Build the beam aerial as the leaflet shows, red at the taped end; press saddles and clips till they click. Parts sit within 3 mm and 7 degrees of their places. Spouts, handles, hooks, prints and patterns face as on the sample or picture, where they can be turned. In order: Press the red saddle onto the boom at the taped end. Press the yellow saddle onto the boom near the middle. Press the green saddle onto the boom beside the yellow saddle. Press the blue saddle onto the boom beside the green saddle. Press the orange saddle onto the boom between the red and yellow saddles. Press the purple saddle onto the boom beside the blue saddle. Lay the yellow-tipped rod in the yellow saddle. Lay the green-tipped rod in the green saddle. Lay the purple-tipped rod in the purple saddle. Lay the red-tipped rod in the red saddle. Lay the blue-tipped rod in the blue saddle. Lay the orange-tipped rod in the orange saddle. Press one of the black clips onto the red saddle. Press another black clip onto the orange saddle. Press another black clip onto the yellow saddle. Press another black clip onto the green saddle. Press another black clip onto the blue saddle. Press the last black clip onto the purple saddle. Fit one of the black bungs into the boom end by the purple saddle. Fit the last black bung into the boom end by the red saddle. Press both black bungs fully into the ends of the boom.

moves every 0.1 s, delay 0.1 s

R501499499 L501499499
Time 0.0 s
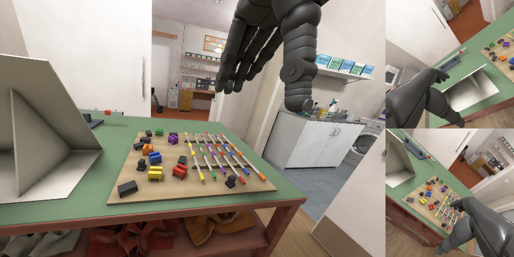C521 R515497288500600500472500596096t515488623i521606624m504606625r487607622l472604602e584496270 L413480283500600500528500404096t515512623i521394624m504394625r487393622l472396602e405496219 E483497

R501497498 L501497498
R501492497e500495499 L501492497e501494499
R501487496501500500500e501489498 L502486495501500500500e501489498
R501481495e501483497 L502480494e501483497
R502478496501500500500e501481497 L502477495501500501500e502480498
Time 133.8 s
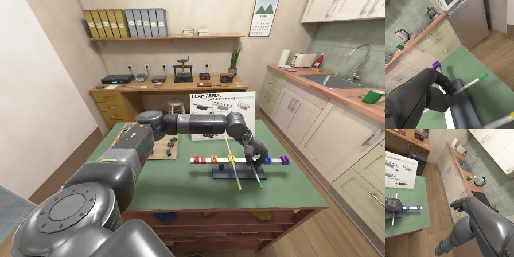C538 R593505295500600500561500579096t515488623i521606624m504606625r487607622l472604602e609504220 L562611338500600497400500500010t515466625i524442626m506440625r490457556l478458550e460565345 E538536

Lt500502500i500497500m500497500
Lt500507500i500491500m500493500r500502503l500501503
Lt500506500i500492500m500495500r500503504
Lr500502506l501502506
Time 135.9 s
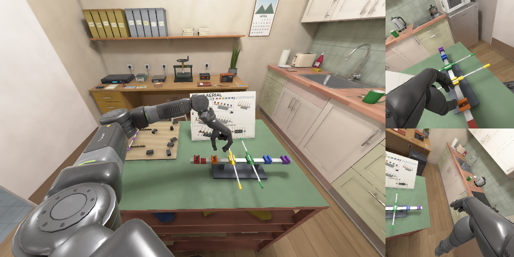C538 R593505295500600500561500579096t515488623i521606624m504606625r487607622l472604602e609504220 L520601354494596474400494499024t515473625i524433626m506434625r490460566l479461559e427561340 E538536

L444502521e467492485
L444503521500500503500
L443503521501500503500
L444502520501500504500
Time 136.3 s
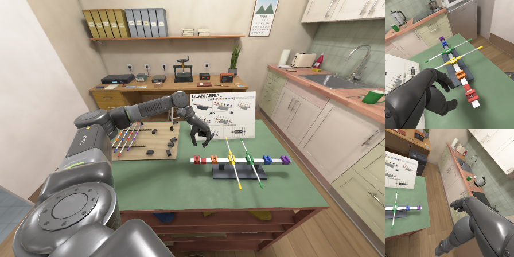C538 R593505295500600500561500579096t515488623i521606624m504606625r487607622l472604602e609504220 L500602361491596474400491499024t515473625i524433626m506434625r490460566l479461559e414558333 E538536

L443502520
L444501520500500503500
L444502521500500503500
L444502521500500504500
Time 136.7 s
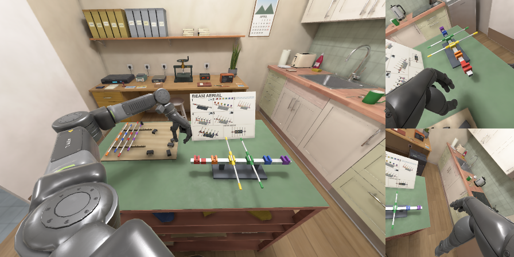C538 R593505295500600500561500579096t515488623i521606624m504606625r487607622l472604602e609504220 L474604371487596474401487499024t515473625i524433626m506434625r490460566l479461559e407556328 E538536

L445502521
L445502520501500503500
L444502520501500503500
L444502520501500504500
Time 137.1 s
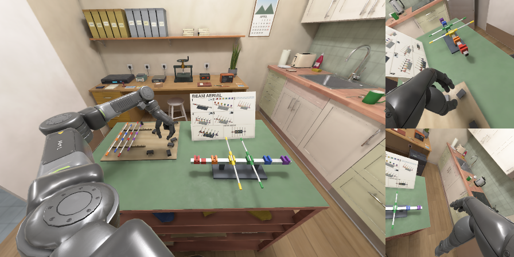C538 R593505295500600500561500579096t515488623i521606624m504606625r487607622l472604602e609505220 L452605379484595475401483498024t515473625i524433626m506434625r490460566l479461559e403555325 E538536

L445502521500500504500
L445502521500500504500
L445502521501500503500
L445504520503500503500
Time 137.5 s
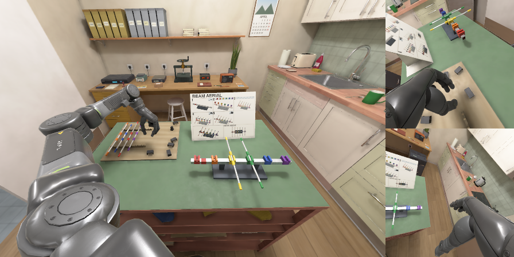C538 R593505295500600500561500579096t515488623i521606624m504606625r487607622l472604602e609505220 L429606387480595475402479498024t515473625i524433626m506434625r490460566l479461559e406556327 E538536

L448507519505501503500e516498512
L455511515509502504500e507498505
L463513512515503503500
L472516507516504503500
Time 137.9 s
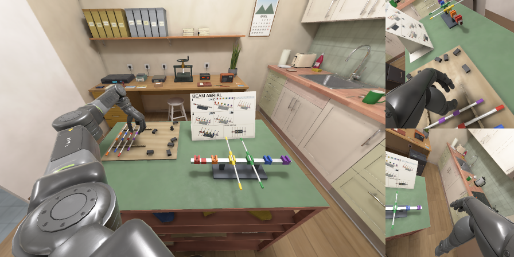C538 R594505295500600500561500579096t515488623i521606624m504606625r487607622l472604602e609504220 L413610393477596483403476497024t515473625i524433626m506434625r490460566l479461559e408556329 E538536

L481517504514503502500
L491515502508502501500
L496513501504501501500
L500508500
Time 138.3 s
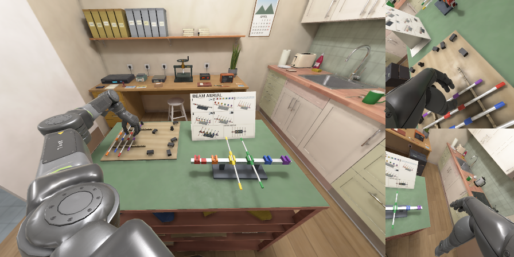C538 R594505295500600500561500579096t515488623i521606624m504606625r487607622l472604602e610505220 L405617396474597499403474497024t515473625i524433626m506434625r490460566l479461559e404556325 E538536

L501504500
L501501499
hold
hold
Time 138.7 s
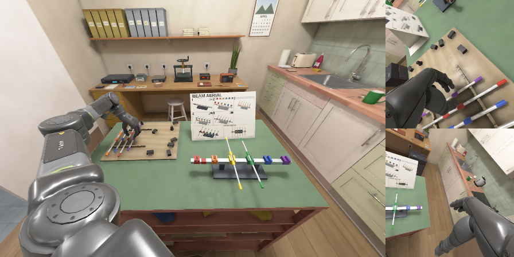C538 R594505295500600500561500579096t515488623i521606624m504606625r487607622l472604602e609505220 L405619396474597499403474497024t515473625i524433626m506434625r490460566l479461559e403557325 E538536

hold
hold
hold
L502498499
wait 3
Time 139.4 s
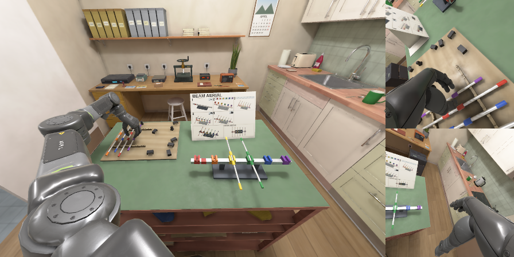C538 R594505295500600500561500579096t515488623i521606624m504606625r487607622l472604602e609505220 L406619396474597499403474497024t515473625i524433626m506434625r490460566l479461559e403556325 E538536

L501507499
L501516499
L501520499
L500517498
